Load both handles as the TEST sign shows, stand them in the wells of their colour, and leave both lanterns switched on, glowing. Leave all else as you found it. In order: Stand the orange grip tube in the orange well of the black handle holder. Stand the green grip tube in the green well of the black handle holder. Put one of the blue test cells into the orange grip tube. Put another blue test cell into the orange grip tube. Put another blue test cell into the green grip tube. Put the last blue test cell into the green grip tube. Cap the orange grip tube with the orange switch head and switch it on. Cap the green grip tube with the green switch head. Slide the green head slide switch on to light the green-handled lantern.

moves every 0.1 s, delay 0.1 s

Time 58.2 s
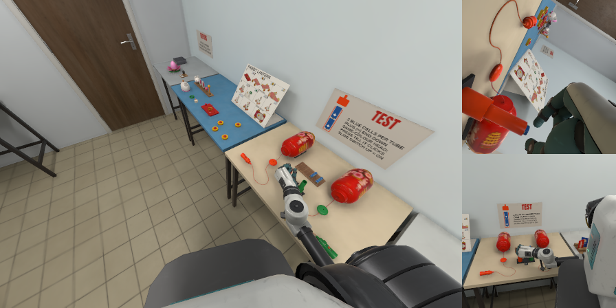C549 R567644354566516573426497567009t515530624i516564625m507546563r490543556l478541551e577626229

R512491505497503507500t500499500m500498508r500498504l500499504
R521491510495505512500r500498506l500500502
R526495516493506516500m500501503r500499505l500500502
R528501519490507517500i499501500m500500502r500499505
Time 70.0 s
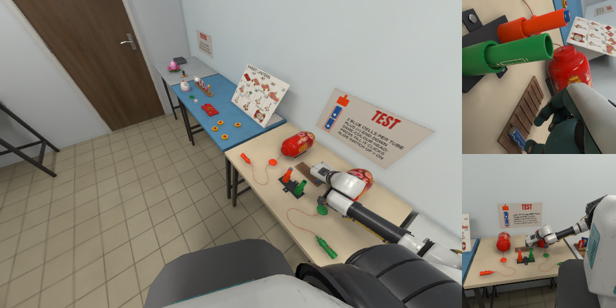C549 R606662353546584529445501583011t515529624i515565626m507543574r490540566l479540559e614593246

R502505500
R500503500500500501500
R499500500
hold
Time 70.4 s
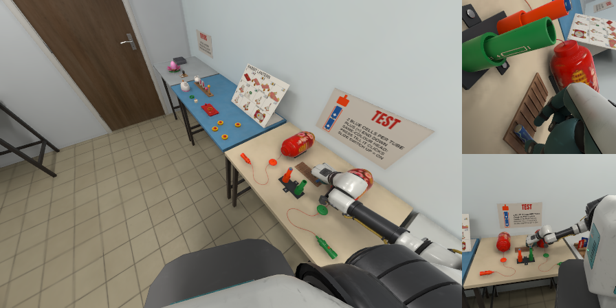C549 R607664353542586527446500584011t515529624i515565626m507543574r490540566l479540559e613594247

hold
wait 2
R500498499
hold
hold
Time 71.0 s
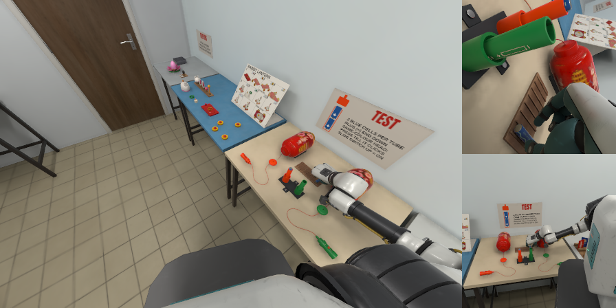C549 R607664353542586528446500584011t515529624i515565626m507543574r490540566l479540559e614594247

hold
R500503499500501500500
R500508499
R499510500499501499500
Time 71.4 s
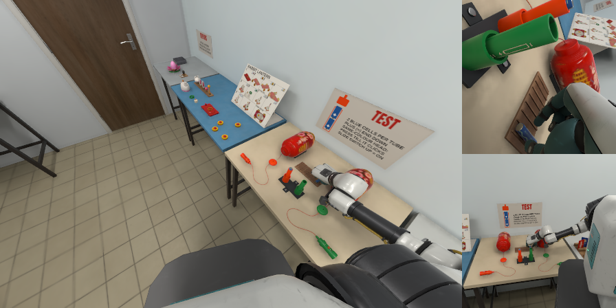C549 R607666353542586527446500584011t515529624i515565626m507543574r490540566l479540559e613594247

R499509500t500505500i500494500
R499506500
R499503500i501494500
Rt500504500i501494500
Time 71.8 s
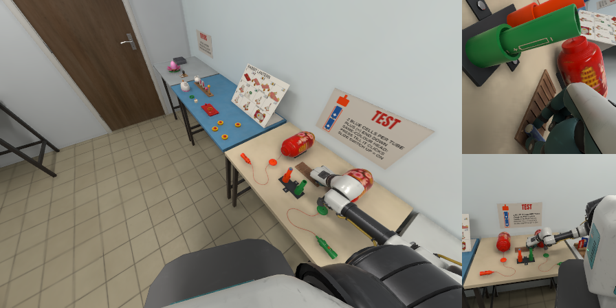C549 R607669353543586526447501585004t515533624i515561626m507543574r490540566l479540559e609601246

Rt500500499i500498500
Rt501505499i501494498m500500499
Rt501509497i502490496m500500497r500500497l500500498
Rt501512497i502488496
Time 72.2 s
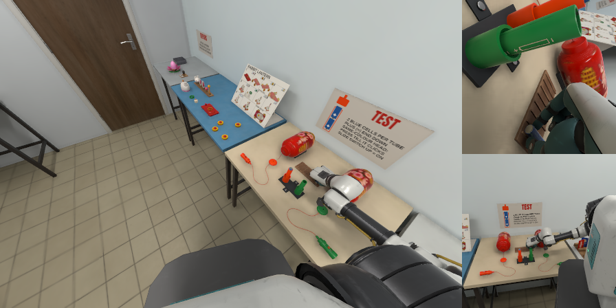C549 R607669353543586526447501585003t515533624i516559626m507543574r490540566l479540559e609601246

Ri502489496m500500497l501500497
R499497499500500500500i502489496m500500497r500500497
R499495499m500500497l501501498
R498493500499500501500t501510497i502491497m500500497r500500497l500500498
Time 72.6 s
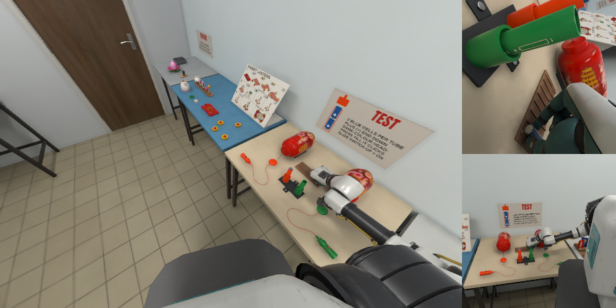C549 R607669353543586526447501585002t515534624i516558625m507544570r491540562l479540556e609601246

R496491501497501503500t501506498i501494498m500500497r500500497l500500498
R493486503493502506500t500505499i500495499m500500497r499501498l500500498
R490483505488503510500l500501499
R487479506484502513500
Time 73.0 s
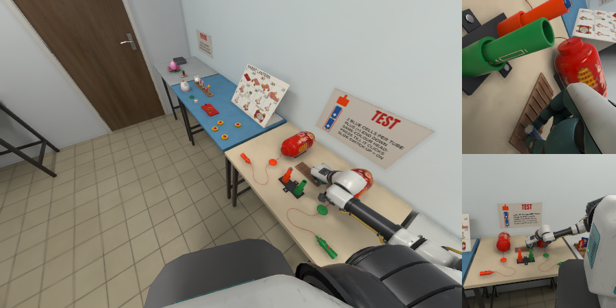C549 R605665354538591519449503586003t515534624i516558626m507544566r490541559l479540553e612596248

R486479504483501514500t501506498i501494498r500501500
R484476502483500516500m500500501
R483474499483500517500t501507498i501493498
R482471495483499519500t501509497i501492497m500501499r500501499l500500499
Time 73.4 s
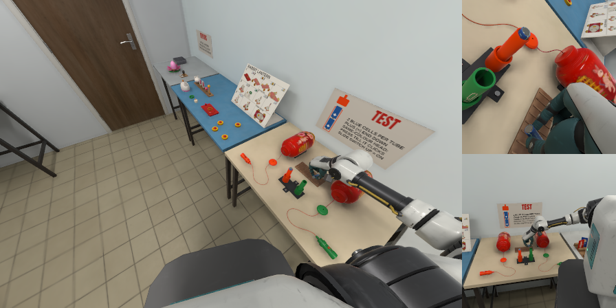C549 R599657354518598496448513584003t515533624i516558626m507544566r490541559l479541553e616586259

R480470491484498522500t501510497m500501498r500501498
R479469488485498524500t501511497i502490497l500501498
R478468486485497526500t501512496i502489496m500500498r500501498
R478471484487497526500
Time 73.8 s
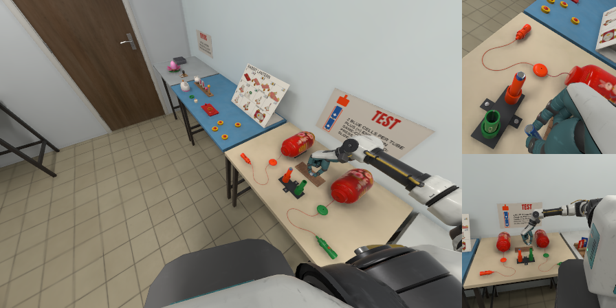C549 R590645349487596473441514580002t516534624i516558626m507545565r490542557l478541552e618576266

R479477483489497525500t501511497
R483484484492498521500
R487490486494499517500
R491496488495499512500t501510497i501491497
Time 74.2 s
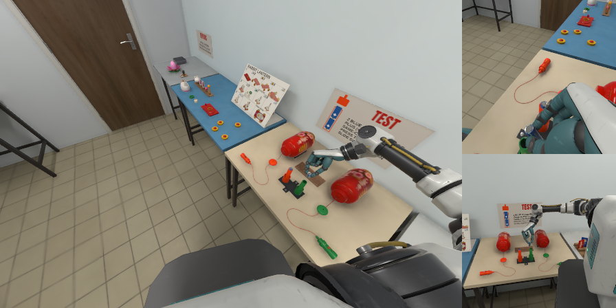C549 R581636342459582460435504576002t516534624i516558625m507545563r490543556l478542551e618575268

R493499491496499509500t501509498i501492498
R495501494498499506500t500505499i500496499
R497501496499500503500m500500502r500499501l500499501
Ri501495498r500499502l501499502
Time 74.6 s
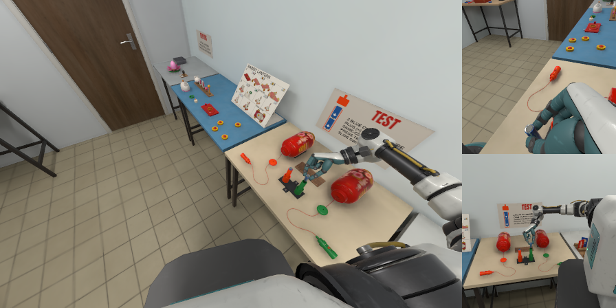C549 R578636339450575456433500575003t515534625i516558626m507545563r490543556l478542551e617577268

Rm500500503
hold
hold
R499499500
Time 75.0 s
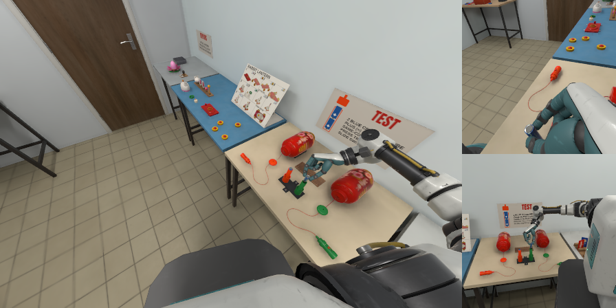C549 R578636339450574456434500575003t515534625i516559625m507545566r490542558l479541553e617577268

R499501500500500498500
R499503499500500497500
R499504498
R498504498499500499500
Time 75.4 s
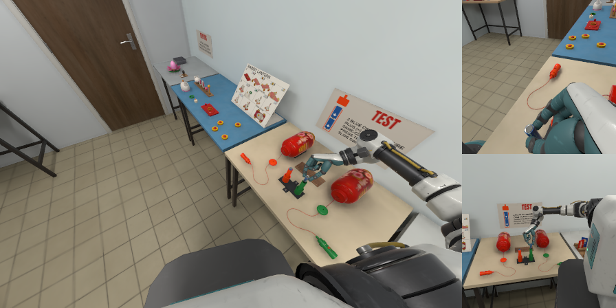C549 R579637339452576456434501575003t515534625i516559625m507545566r490542558l479541553e617578268

R499504499497500502500
R502504502494500506500
R503504503492500509500
R502504503492500509500
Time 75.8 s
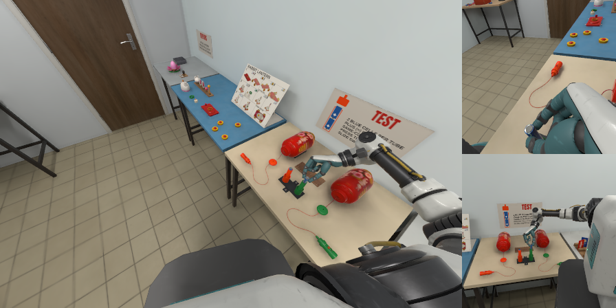C549 R579639339448570451434502575003t515534625i516559625m507545566r490542558l479541553e614584269

R502504503493500508500
R502504502494500506500
R502504502495500505500
R501504501495500505500
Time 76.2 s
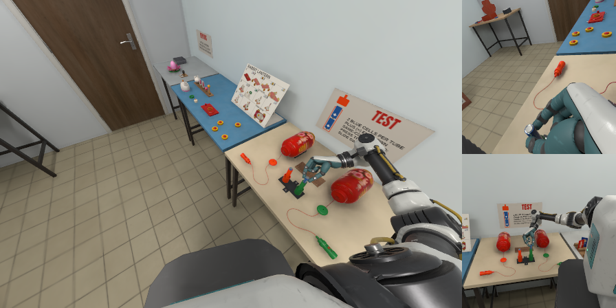C549 R580641340440559445433502575003t515534625i516559625m507545566r490542558l479541553e607594274

R500505501496500504500
R500505500498500502500
R499504499499500501500
R499502498
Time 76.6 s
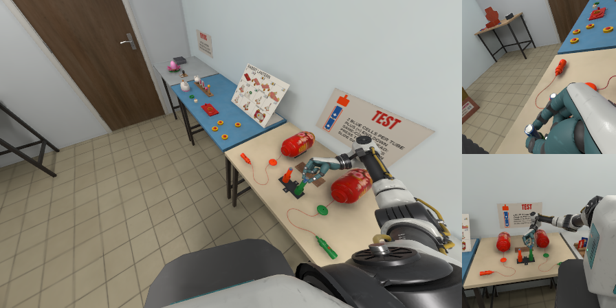C549 R581644341437553442433503575003t515534625i516559625m507545566r490542558l479541553e603598279

R499500499
hold
hold
hold
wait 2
